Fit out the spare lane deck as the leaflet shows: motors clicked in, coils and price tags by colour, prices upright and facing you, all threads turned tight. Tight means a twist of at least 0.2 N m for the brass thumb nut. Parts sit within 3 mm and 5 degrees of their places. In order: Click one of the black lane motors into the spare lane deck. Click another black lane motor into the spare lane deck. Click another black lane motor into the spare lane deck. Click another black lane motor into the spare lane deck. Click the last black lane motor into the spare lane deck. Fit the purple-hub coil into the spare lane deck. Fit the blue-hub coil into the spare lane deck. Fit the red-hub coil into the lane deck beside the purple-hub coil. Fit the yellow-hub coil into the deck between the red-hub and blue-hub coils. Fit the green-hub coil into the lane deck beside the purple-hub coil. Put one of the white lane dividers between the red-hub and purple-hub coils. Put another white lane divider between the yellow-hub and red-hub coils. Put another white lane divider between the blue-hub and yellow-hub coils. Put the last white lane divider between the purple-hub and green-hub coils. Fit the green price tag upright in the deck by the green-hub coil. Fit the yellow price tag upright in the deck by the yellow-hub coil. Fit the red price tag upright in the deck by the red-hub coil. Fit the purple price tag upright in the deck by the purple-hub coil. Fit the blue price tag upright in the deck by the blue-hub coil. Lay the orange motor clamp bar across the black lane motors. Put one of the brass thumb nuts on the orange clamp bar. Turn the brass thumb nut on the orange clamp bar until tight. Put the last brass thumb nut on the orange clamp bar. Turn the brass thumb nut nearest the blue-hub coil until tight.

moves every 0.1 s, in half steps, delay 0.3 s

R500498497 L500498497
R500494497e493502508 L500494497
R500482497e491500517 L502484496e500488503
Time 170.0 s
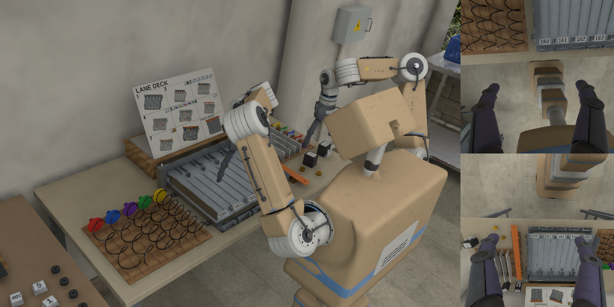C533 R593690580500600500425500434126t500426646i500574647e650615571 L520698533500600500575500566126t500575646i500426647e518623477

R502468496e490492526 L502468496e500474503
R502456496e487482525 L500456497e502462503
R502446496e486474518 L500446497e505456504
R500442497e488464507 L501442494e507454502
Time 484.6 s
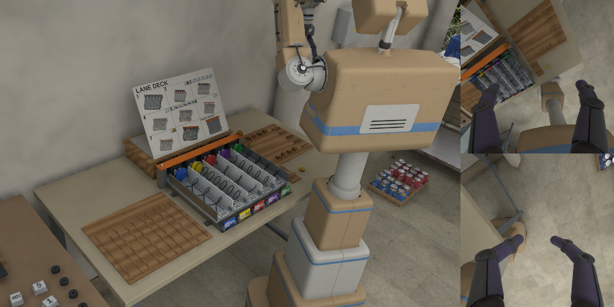C533 R701727714500600500597500524046t500469645i500531646e701669658 L580649668500600500597500523126t500574646i500426647e551576619

R498494494 L526620475502484499500t500493500i500511500
L526624472502482499500t500495500i500511500
L529622472502482499500t500495500i500511500
L526620472502482499500t500494500i500511500
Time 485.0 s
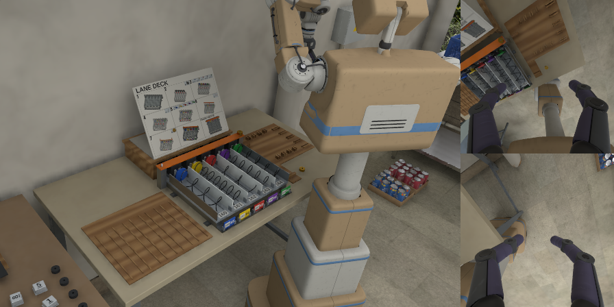C533 R701727714500600500597500524046t500469645i500531646e701669658 L584668664499600500595501531103t500560646i500441647e546586627

L526622472500482500500t500493500i500511500
L526622472500482500500t500492500i500511500
L525622473502482499500t500492500i500512500
L526626472502482499500t500492500i500511500
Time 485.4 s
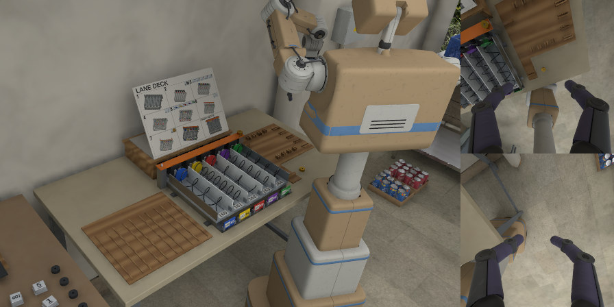C533 R701727714500600500597500524046t500469645i500531646e701669658 L590694659499600500590501543083t500553646i500454647e549602635

L525620473502484499500t500492500i500505500
L526622472502484499500t500492500i500504500
L523620474502482499500t500489500
L523622474502482499500t500492498i500516496e529614488
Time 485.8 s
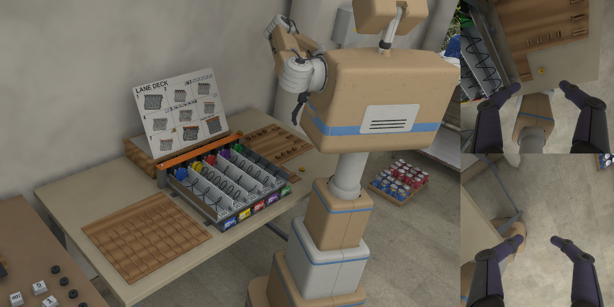C533 R701727714500600500597500524046t500469645i500531646e701669658 L596720654499600499584501555061t500544646i500467647e555622640

L520624477502486499500t500496500i500501500e520632474
L514614482503490500500t500498500i500498500e517624464
L506592488503494500500e517594464
L499564493
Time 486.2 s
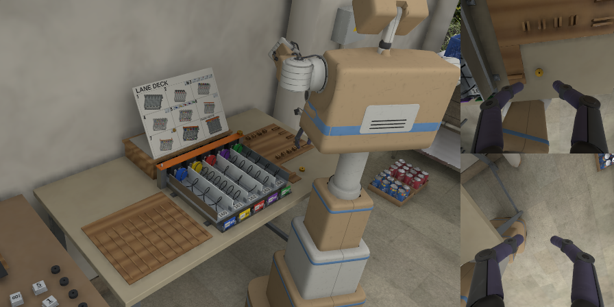C533 R701727714500600500597500524046t500469645i500531646e700669658 L602749649500600499576501565040t500532645i500476645e561645638

L496532498
hold
L499498498
hold
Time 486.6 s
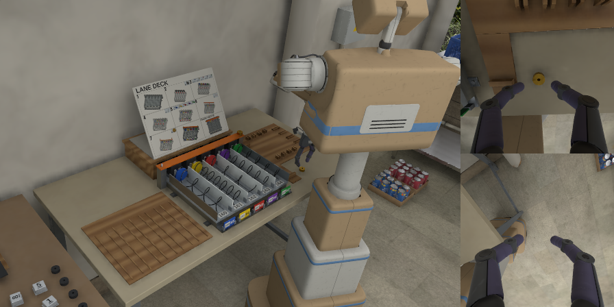C533 R701727714500600500597500524046t500469645i500531646e701669658 L603764648500600499574501567045t500532646i500470646e564659632

hold
hold
L498496497
L498494494
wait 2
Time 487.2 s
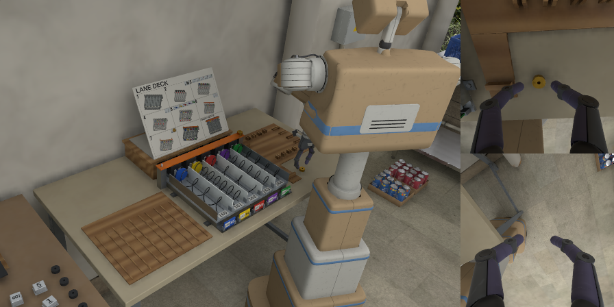C533 R701727714500600500597500524046t500469645i500531646e701669658 L603764648500600500574500567046t500532646i500469646e564659632

hold
L502502499t500495500i500505500
L507506499500498500500
L507514499t500495500
L504520499t500495500i500505500
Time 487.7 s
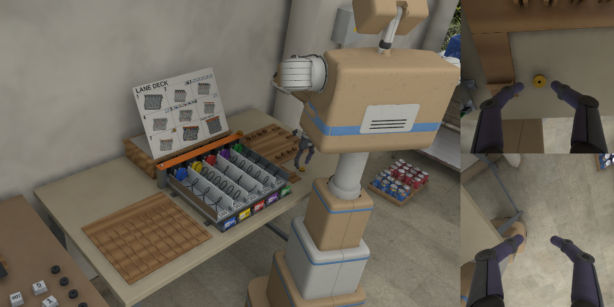C533 R701727714500600500597500524046t500469645i500531646e701669658 L603764648500600500574500567044t500531646i500470646e564659632

L499524498t500495500i500505500e509524485
L498520497t500495500e506522485
L495512496t500495500i500505500e503516490
L498502497t500495500i500504500
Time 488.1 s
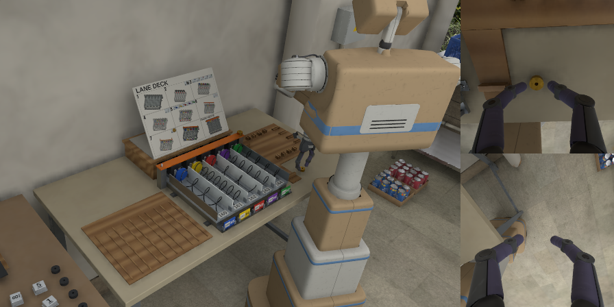C533 R701727714500600500597500524046t500469645i500531646e701669658 L604768648500600500574500568031t500524646i500476646e567663630

Lt500495500i500505500
Lt500494498i500508497
Lt500483492i500526488
Lt500473485i500540477
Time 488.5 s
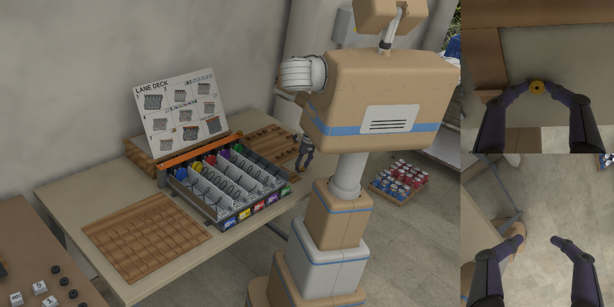C533 R701727714500600500597500524046t500469645i500531646e700669658 L604770648500600500574500568024t500519646i500479647e567664629

L498494497t500470483i500542474
L500476497t500476488i500536481
L499454498t500483493i500529487
L499432498t500489496i500521492
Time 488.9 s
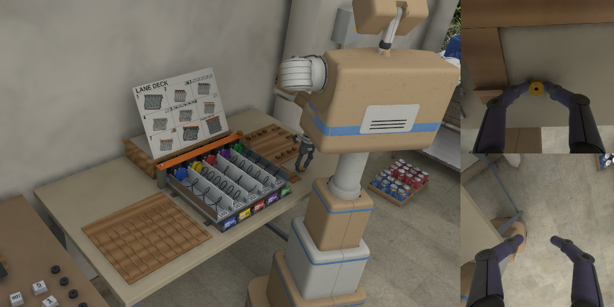C533 R701727714500600500597500524046t500469645i500531646e700669658 L604770648500600500574500568019t500517645i500481646e567664629

L495416496499496498500t500488496
L484426495500486500500t500484493i500526489
L469444496500474500500t500480491i500530486
L447462493498452501500t500477489i500533483
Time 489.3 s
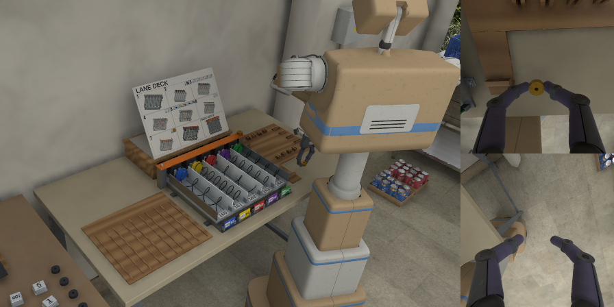C533 R701727714500600500597500524046t500469645i500531646e700669658 L604758648500600500573500568021t500518645i500481646e561658633

L428472492497434500500t500475487i500537480
L417478491497424500500t500472485i500540476
L414478490500422500500t500471484i500542474
L416478489500422500500e427482483
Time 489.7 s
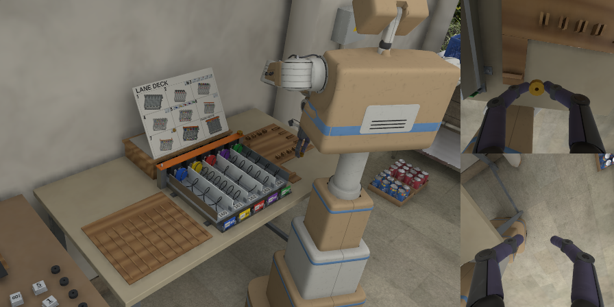C533 R701727714500600500597500524046t500469645i500531646e700669658 L594749647500600500549500587019t500517645i500481646e549654634

L416476489500420500500t500472485e428474482
L416476489498420501500
L417476488498422501500e432478471
L417478488500422500500e434472470
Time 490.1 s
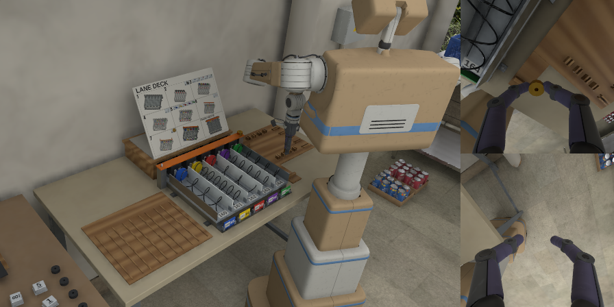C533 R701727714500600500597500524046t500469645i500531646e701669658 L577745646500600500494500600019t500517645i500481646e532652630

L415478488500420500500e433476463
L417484484498420501500e439488456
L417488484500420500500e442492451
L417494481500420500500e445492449
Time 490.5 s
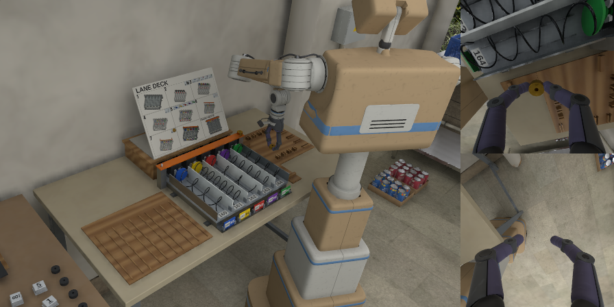C533 R701727714500600500597500524046t500469645i500531646e701669658 L560741644500600500442500581019t500517645i500481646e517647623

L417494481500420500500
L419494480498422501500
L419494477498422501500
L422494474500422500500
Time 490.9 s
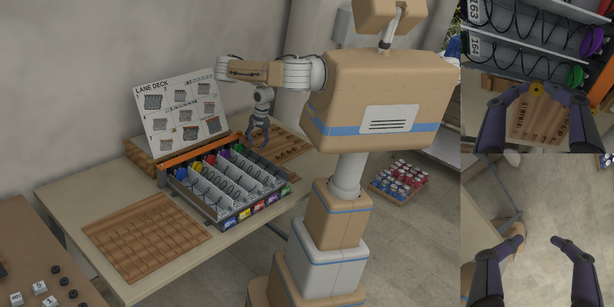C533 R701727714500600500597500524046t500469645i500531646e701669658 L542739641500600500407500536019t500517645i500481646e505645612

L419494474500420500500t500477489i500536481
L421494473500420500500t500481492i500530486
L421494470501422502500i500531485
L423494469501422502500t500483493i500527488
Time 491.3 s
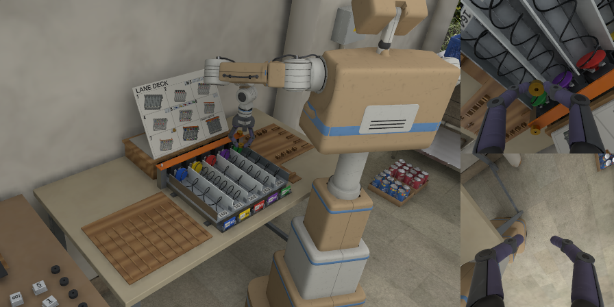C533 R701727714500600500597500524046t500469645i500531646e701669658 L526739637500600500402500480019t500517645i500481646e497644599

L422494467500422500500t500484493i500526488
L422492467500420500500t500486494i500523490
L422494464498422501500t500486495i500521492
L423494463501422502500t500485494i500523490
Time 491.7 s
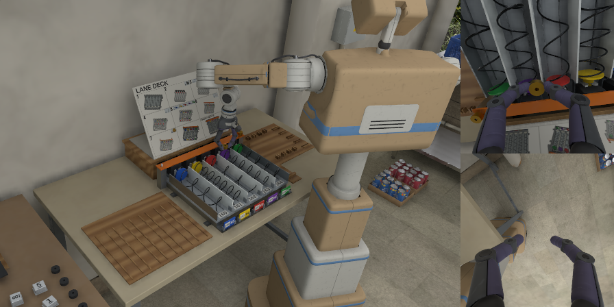C533 R701727714500600500597500524046t500469645i500531646e701669658 L509738631500600500428500431020t500518645i500481646e491642587

L422494462501420502500t500487495i500521492
L424492460500420500500t500485494i500523491
L428492459500424500500t500486494i500521491
L427492458501424502500t500483493i500525489
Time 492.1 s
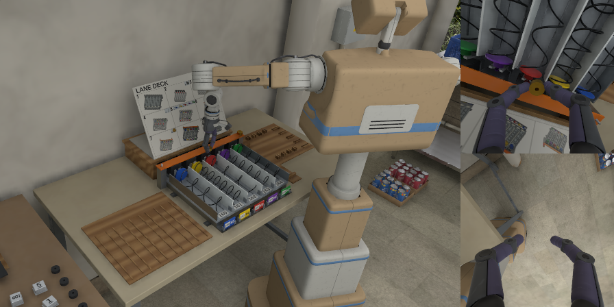C533 R701727714500600500597500524046t500469645i500531646e701669658 L492737624500600500477500403020t500518646i500481646e489639578

L424492457500422503500t500486495i500520492
L427492458500424500500t500483493i500525489
L427494455500422500500t500486495i500520492
L427494455501422502500t500485494i500523491
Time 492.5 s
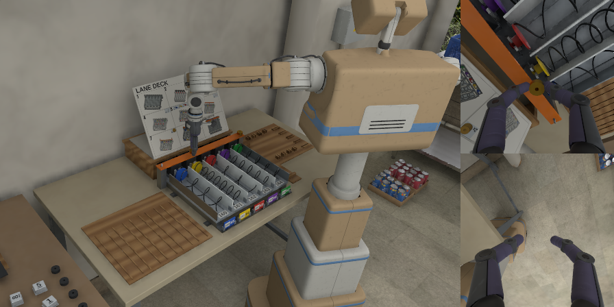C533 R701727714500600500597500524046t500469645i500531646e701669658 L477737616500600500532500405020t500518646i500481646e488637571

L429492454500422503500t500482492i500527488
L433492456500428503500t500479490i500531484
L439496461500434500500t500482492i500527488
L454508470500450500500t500483493i500525489
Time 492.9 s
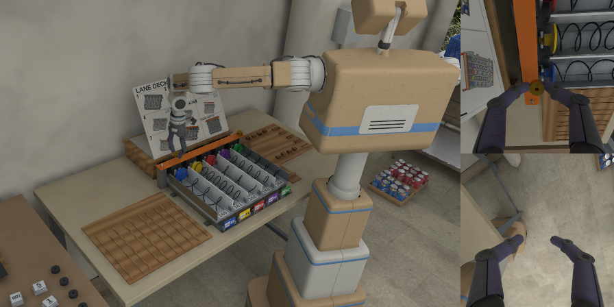C533 R701727714500600500597500524046t500469645i500531646e701669658 L461736607500600500577500436020t500518646i500481646e488637569

L473516481500468503500t500486495i500521492
L489510489500486503500t500487495i500520492
hold
L503496498
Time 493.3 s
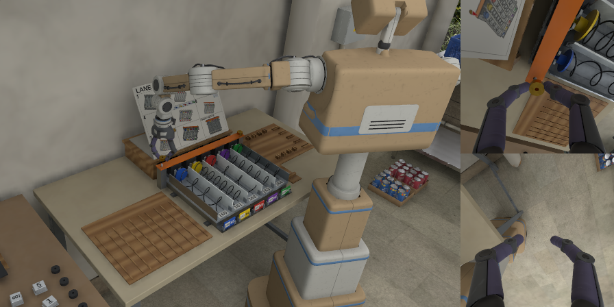C533 R701727714500600500597500524046t500469645i500531646e701669658 L451738601500600500595500468020t500518645i500481646e488640572

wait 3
L504496499
L506496501500498500500
L508496501
hold
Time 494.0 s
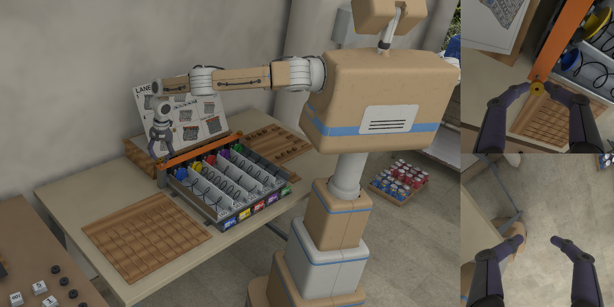C533 R701727714500600500597500524046t500469645i500531646e701669658 L450739600500600500595500470020t500518646i500481646e488641573

L506496498
hold
hold
L507500502
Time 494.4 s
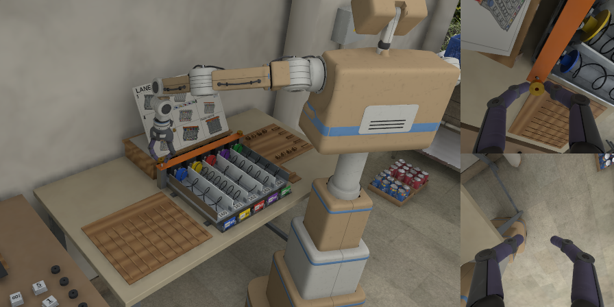C533 R701727714500600500597500524046t500469645i500531646e701669658 L451739601500600500596500471020t500518646i500481646e488641573

L509504505
L509508505
L506508501
L505510496
L505510496
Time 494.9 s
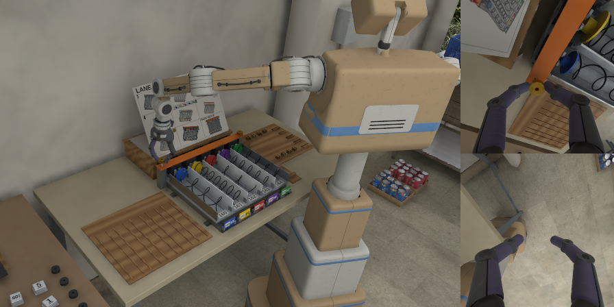C533 R701727714500600500597500524046t500469645i500531646e701669658 L451740602500600500596500471020t500518646i500481646e489642573

L505510496
L504508499t500483493i500525489
Lt500480491i500529486
L506498498t500478489i500533483
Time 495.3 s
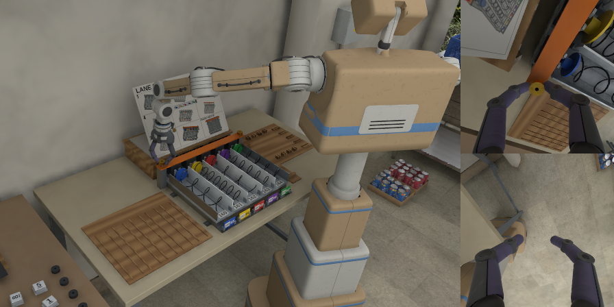C533 R701727714500600500597500524046t500469645i500531646e701669658 L451742602500600500596500471020t500518646i500481646e489643575

Lt500475487i500537479
Lt500473486i500541476
L505496496499504498500t500472485i500542474
L504496495500520500500
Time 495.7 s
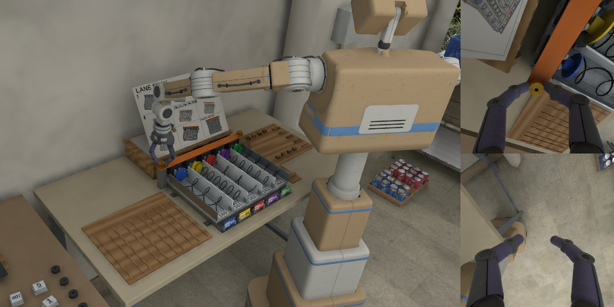C533 R701727714500600500597500524046t500469645i500531646e701669658 L451744602500600500596500471019t500517645i500481646e489644575

L502496493500540500500e501492504
L501496492501566502500t500475487i500539477
L502496493500586500500t500479490i500533483
L501496494500602500500t500476489i500537480
L501496494500616500500t500473486i500540476
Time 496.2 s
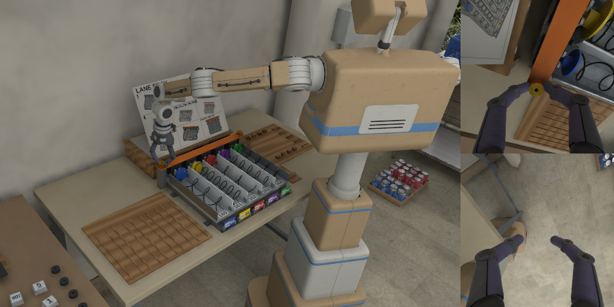C533 R701727714500600500597500524046t500469645i500531646e701669658 L452744602500600500584500446019t500517645i500481646e489643575

L500496497500618500500t500472485i500542474
L500496497498620501500
L499496498501620502500
L500496500501620502500
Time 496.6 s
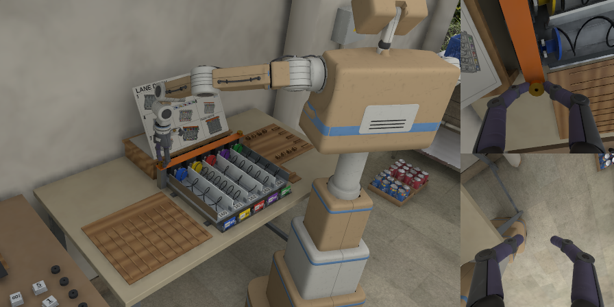C533 R701727714500600500597500524046t500469645i500531646e701669658 L452744601501600500533500406019t500517645i500481646e489641575

L500496500500620500500
L501496502500620500500e499488516
L502496503500620500500
L504496505501622502500
